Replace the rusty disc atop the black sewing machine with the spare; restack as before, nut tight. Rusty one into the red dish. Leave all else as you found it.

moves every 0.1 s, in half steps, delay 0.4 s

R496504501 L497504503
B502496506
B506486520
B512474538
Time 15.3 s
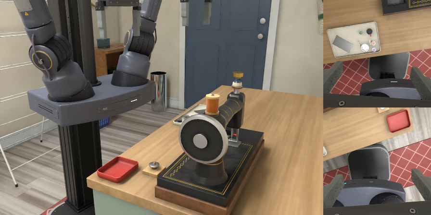C518 R473513461500600500431500427110e391448475 L532507503500600500431500427110e497448581

B517465551
B520461557
B519463554
B516469546
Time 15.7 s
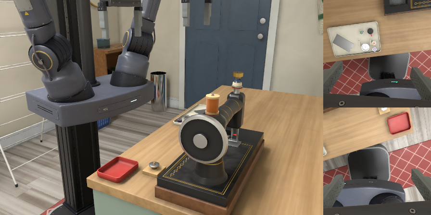C518 R476513458500600499436499423110e393448467 L533508505500600500436500423110e493448579

B510480531
R498498508
hold
hold
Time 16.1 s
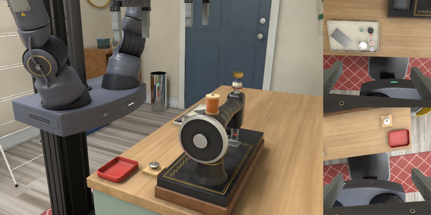C518 R485513448500600500449500414110e401448444 L533508503500600501449500414110e482448572

hold
hold
hold
hold
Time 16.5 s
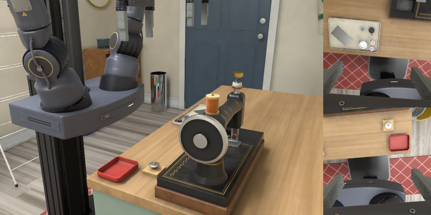C518 R486513449500600499451500413110e403448442 L533508505500600500451500413110e481448571

R500504500500504500460 L499504503500500500460
R518506499500518500460 L516514500500500500460
R539508500500538500460 L536524495500500500460
R566512498500562500460 L558536489500500500460
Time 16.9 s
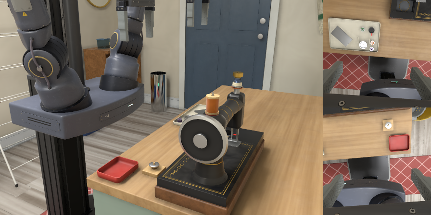C518 R486513448500600500451500413110e403448442 L533508504500600500451500413110e481448571

R587514495500580500460 L575546486499500498460
R597516496500588500465 L586550484499500498468
R598516497499590498500 L587550486
R599516495499592498500 L585550487
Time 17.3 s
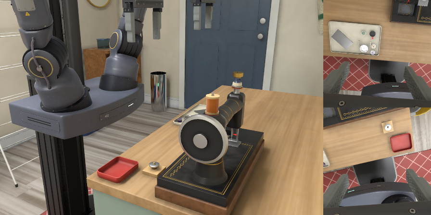C518 R495515447500600500428500431079e412447442 L541513503500600500451500413074e486448566

R596516494499592498500 L576546487
R597518496499592498500 L558536489
R599518495499592498500 L538524494
R595516495499592498500 L515510498
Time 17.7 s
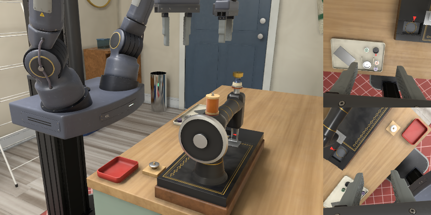C518 R518518445499600500400499491044e435450446 L561524499500600500451500413047e498452554

R590518495499592498500 L502502499
R577534496499582498500
R556548497499570498500
R527550498499548498500
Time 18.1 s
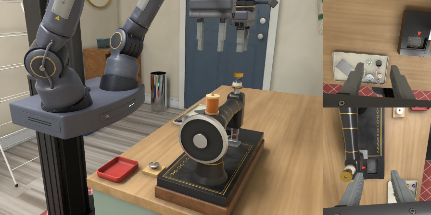C518 R541522444499600500418499558044e457459453 L571529497500600500451500413042e505457549

R504540500499524498500
R493524500499510498500
hold
hold
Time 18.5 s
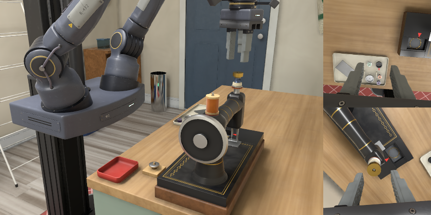C518 R555530443499600500458499591044e472470456 L572529497500600500451500413042e505457549

hold
R486516499
R484526496
R486528497
R490526499500500500471
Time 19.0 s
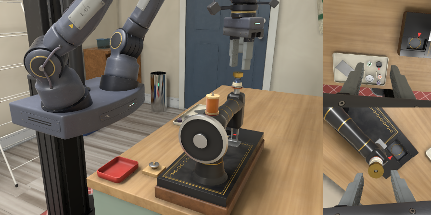C518 R556532443500600500462500592044e472471456 L572529497500600500451500413042e505457549

R492518502
hold
hold
R492500502
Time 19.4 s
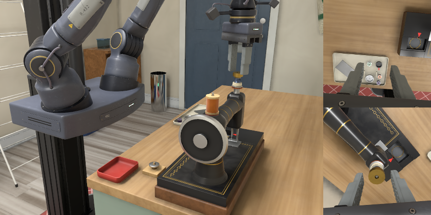C518 R554537442500600500462500592044e471470456 L572529497500600500451500413042e505457549

hold
R492500502500492500500
R492500502500450500500
R492500502500406500500
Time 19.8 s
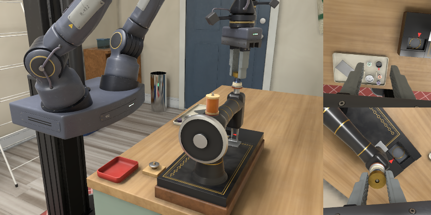C518 R555539442500600500462500592027e471470456 L572529497500600500451500413042e505457549

R492500502500386500500
R492500502500382500500
R492500502500382500500
R490500503501384502500
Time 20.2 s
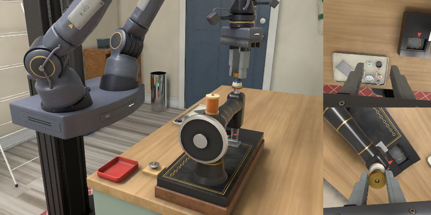C518 R555539442500600500439500579027e471470454 L572529497500600500451500413042e505457549

R490500503501382502500
R490500503501380502500
R490500503501380502500
R490500503501384502500
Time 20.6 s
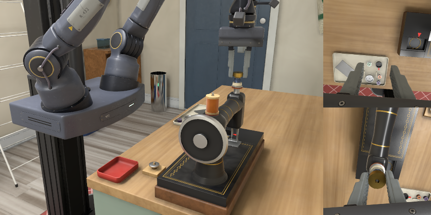C518 R555539442500600499400500503027e471471450 L572529497500600500451500413042e505457549

R490500503500380500500
R490500503500382500500
R490500503500380500500
R489500502501380502500
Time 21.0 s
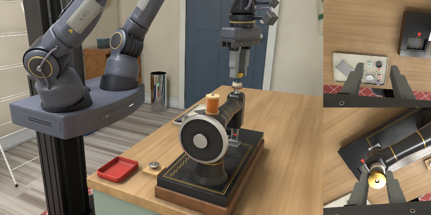C518 R555539442500600500436500423027e471472447 L572529497500600500451500413042e505457549

R489498502501380502500
R489500502500382500500
R489500502500380500500
R489500502500382500500
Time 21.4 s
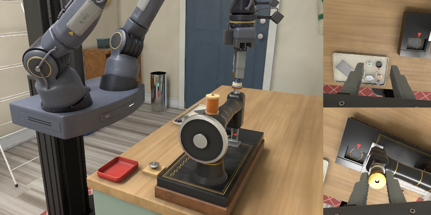C518 R555539442500600500520500402027e471473443 L572529497500600500451500413042e505457549

R491500501500382500500
R491500501498380501500
R491500501500380500500
R491500501500382500500
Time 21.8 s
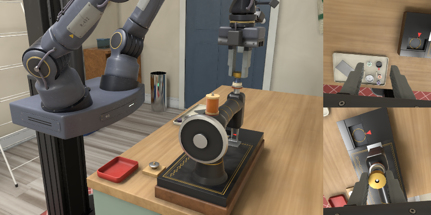C518 R555538442500600501589500454027e471475440 L572529497500600500451500413042e505457549

R491500501499382498500e541556494
R491500501499388498510e542554496
R492500502500432500500
R492500502500478500500
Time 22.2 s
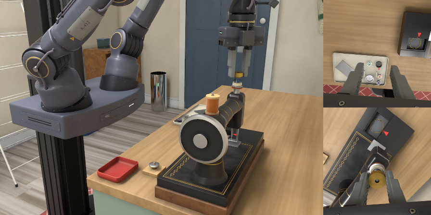C518 R555538442499600501592500540027e471477437 L572529497500600500451500413042e505457549

R492500502
R492502502500508500500
R494504501500550500500
R495502503500594500500
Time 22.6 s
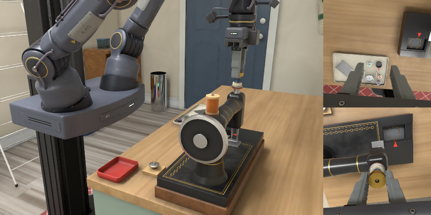C518 R555538442500600500549500587036e471478435 L572529497500600500451500413042e505457549

R493502504499614498500
R490502503499614498500
R492502502500616500500
R494502501500618500500
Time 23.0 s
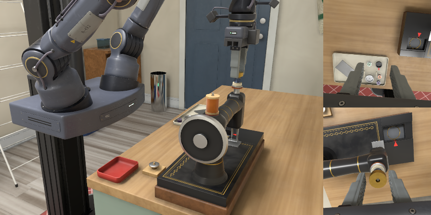C518 R555538442499600500570500571037e471478436 L572529497500600500451500413042e505457549

R493502504500616500500
R492500502500618500500
R492502502500618500500
R492502502500618500500
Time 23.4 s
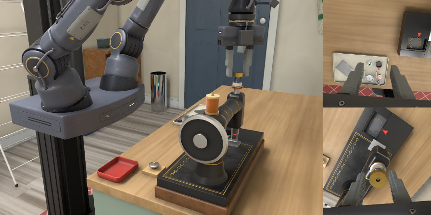C518 R554538442500600500600500491037e471475439 L572529497500600500451500413042e505457549

R492502502500616500500e545546513
R494502501498616501500e544548511
R493504500498618501500
R492502502500616500500
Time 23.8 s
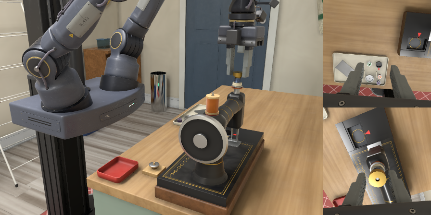C518 R554538442500600500554500416037e470473443 L572529497500600500451500413042e505457549

R493502504500618500500
R494502501499616498500
R492502502499616498500
R492500502500618500500
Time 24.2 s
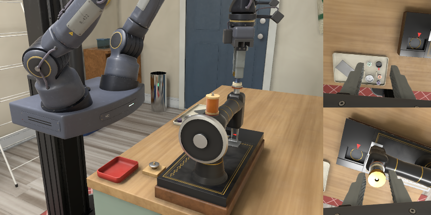C518 R554538442499600500469500405037e471472445 L572529497500600500451500413042e505456549

R494500501500620500500
R494502501498616501500
R492502502497616499500
R492502502499616498500
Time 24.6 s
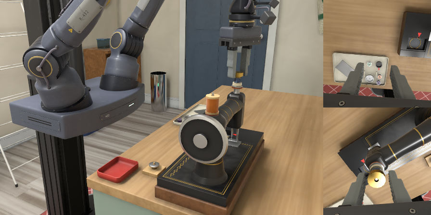C518 R554538442500600500406500465037e471471449 L572529497500600500451500413042e505456549

R494500501499618498500
R493502500500612500500
R494502501500570500500
hold
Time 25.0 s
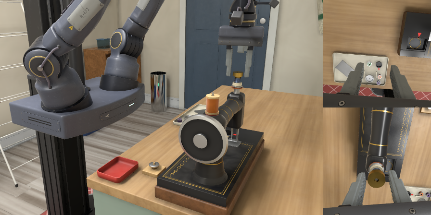C518 R554538442499600500414500551037e471470453 L572529497500600500451500413042e505456549

R491500501499504498500
hold
hold
R494502501
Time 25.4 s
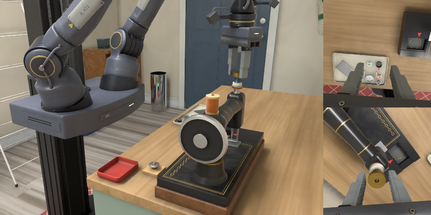C518 R555538442500600500461499592037e472470456 L572529497500600500451500413042e505456549

hold
hold
R491504501
hold
hold
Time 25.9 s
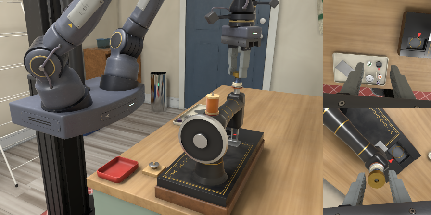C518 R554538442500600500462500592037e471470456 L572529497500600500451500413042e505456549

R494500501
hold
R494500501498500501495
R497500502
R497500502500500500482
hold
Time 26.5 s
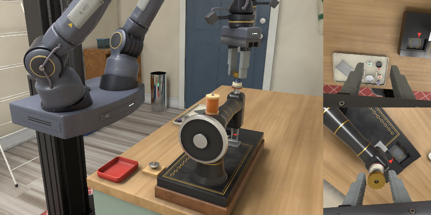C518 R554538442500600500462500592037e471470456 L572529497500600500451500413042e505456549

hold
hold
R492500502500474500500
R492500502500426500490
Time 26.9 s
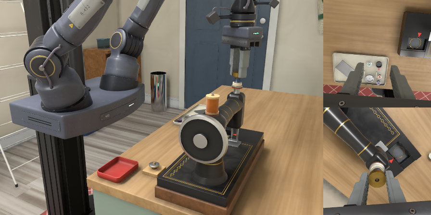C518 R555538442500600500462500592027e472470456 L572529497500600500451500413042e505456549

R492500502500392500500
R492500502500382500500
R492500502500382500500
R492500502501380502500
R494500501501380502500
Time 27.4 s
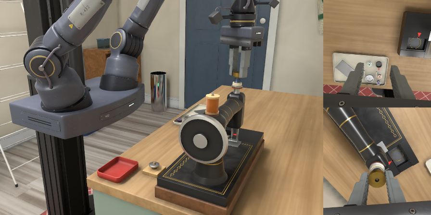C518 R555538442500600500431500573026e471471454 L572529497500600500451500413042e505456549

R494500501503380501500
R494500501502380499500
R494500501500382500500
R494500501500380500500
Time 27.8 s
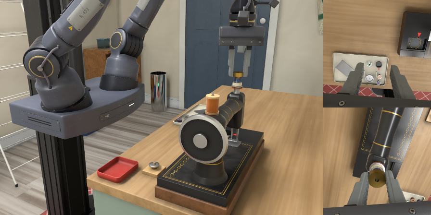C518 R555538442499600499400499492026e471471450 L571529497500600500451500413042e505456549

R494500501502380499500
R494500501502382499500e539558479
R494500501501382497500
R494500501502382499500
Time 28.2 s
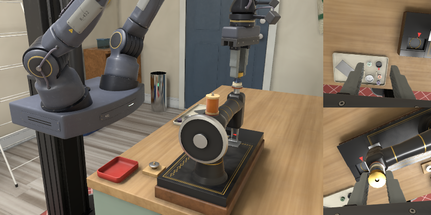C518 R555538442499600500444499417026e471472447 L572529497500600500451500413042e505456549

R495500503500380500500
R495500503502384499500
R495500503502382499500
R494500501502380499500
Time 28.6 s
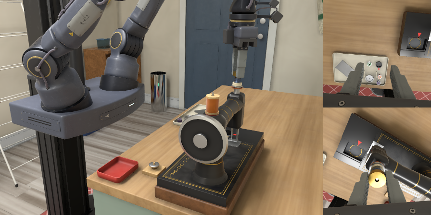C518 R555538442499600500530500405026e471474442 L572529497500600500451500413042e505456549

R494500501502380499500
R492500502500380500500
R492500502499380498500
R493500504502380499500
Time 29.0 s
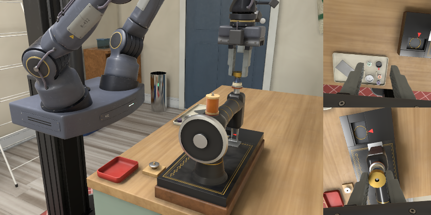C518 R555538442499600500593501464026e471476440 L571529497500600500451500413042e505457549

R493500504502382499500
R494500501502408499510
R494500501500454500500
hold
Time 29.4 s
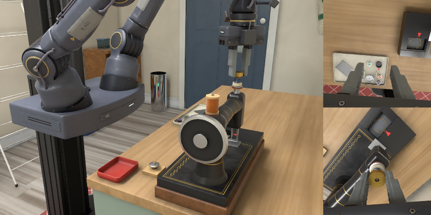C518 R555538442499600500586501550026e471477437 L572529497500600500451500413042e505456549

R491502505
R491504505502526499500
R492502502499574498500
R492502502499606498500
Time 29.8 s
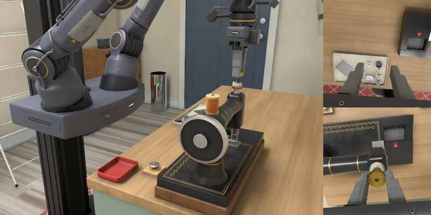C518 R555537441499600500549501587036e472478436 L572529497500600500451500413042e505456549

R491502505500616500500
R492502502500620500500e542544517
R494502501500618500500
R491504501500618500500
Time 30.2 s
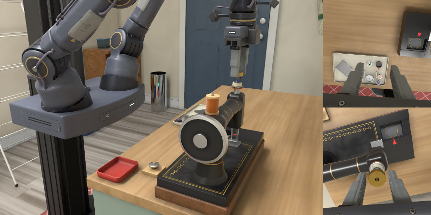C518 R555537442500600500577500564036e471477437 L572529497500600500451500413042e505456549

R490502503498616501500
R490502503500616500500
R493504504500614500500
R492504502500618500500
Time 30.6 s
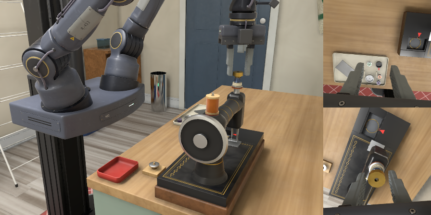C518 R555538442500600500598500479036e471475439 L572529497500600500451500413042e505457549

R492504502498616501500
R492502502498620501500
R490504503500620500500
R490504503500618500500
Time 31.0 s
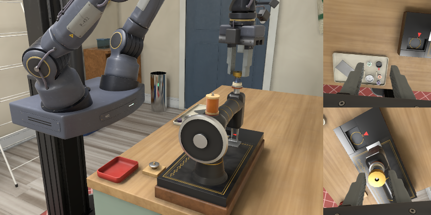C518 R555537442500600500546500411036e471474443 L572529497500600500451500413042e505457549

R491502501500618500500
R492502502500618500500
R492504502500616500500
R492504502498618501500
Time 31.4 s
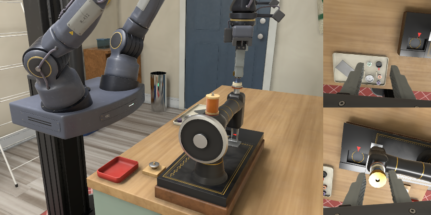C518 R555538442500600500459500409036e471472447 L572529497500600500451500413042e505457549

R492502502498618501500
R492502502499620498500e541548503
R491502501499618498500
R493500500499618498500
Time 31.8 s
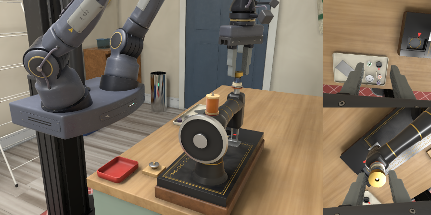C518 R555538442499600500403500475036e471471450 L572529497500600500451500413042e505457549

R494500501497618499500
R494502501498588501500
R494502501500544500500
hold
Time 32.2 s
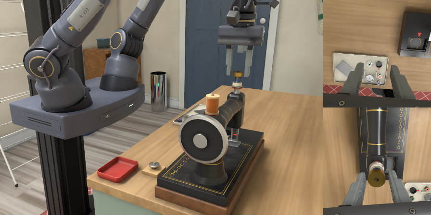C518 R554538442500600500421500561036e471471453 L572529497500600500451500413042e505457549

hold
R491502501
hold
R491502501500500500496
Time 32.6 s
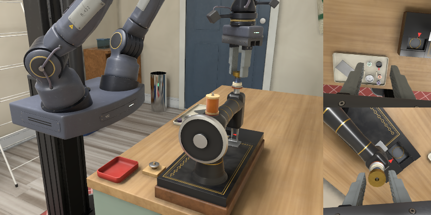C518 R555538442499600500462500592036e472471455 L572529497500600500451500413042e505457549

hold
R491504501499500498483
hold
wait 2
R491504501498474501500
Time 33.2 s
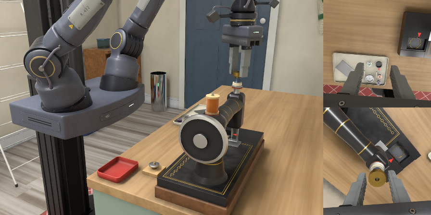C518 R555537442500600500461500592027e471470455 L572529497500600500451500413042e505457549

R491504501498426501490
R491504501501394502500
R491502501501382502500
R491502501500382500500
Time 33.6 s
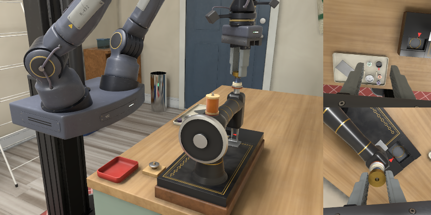C518 R555537442500600500454500589027e471470455 L572529497500600500451500413042e505457549

R491502501500384500500
R491502501500382500500
R491502501500382500500
R491502501500384500500
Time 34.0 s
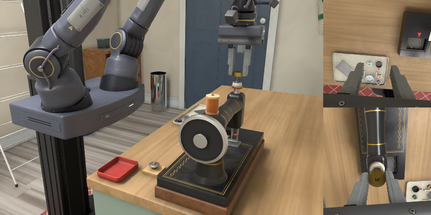C518 R555537442500600500403500525027e471471452 L572529497500600500451500413042e505457549

R491502501500382500500
R491502501500382500500
R493502500500382500500
R494502501500384500500
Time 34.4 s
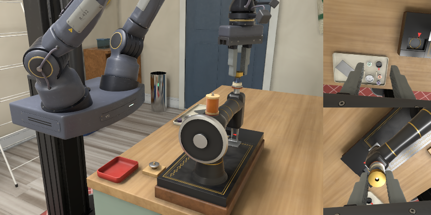C518 R555537442500600500420500440027e470471448 L572529497500600500451500413042e505457549

R494502501500382500500
R492502502500380500500
R492502502500384500500
R492502502500382500500
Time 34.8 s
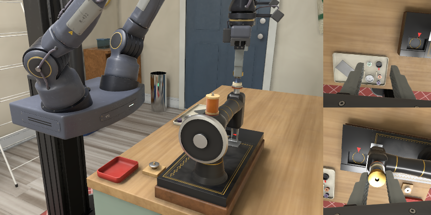C518 R555537442500600500497500400027e470473444 L572529497500600500451500413042e505457549

R492502502500382500500 L494500501
R492502502500382500500
R492502502500384500500
R492502502500380500500
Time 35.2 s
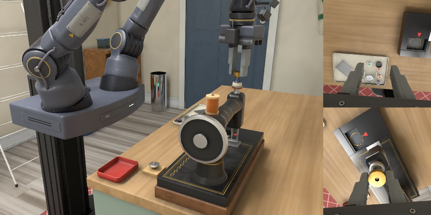C518 R555537442500600500576500435027e470474441 L572529497500600500451500413042e505457549

R492502502500380500500
R492502502500380500500
R492502502500382500500
R492502502500406500510
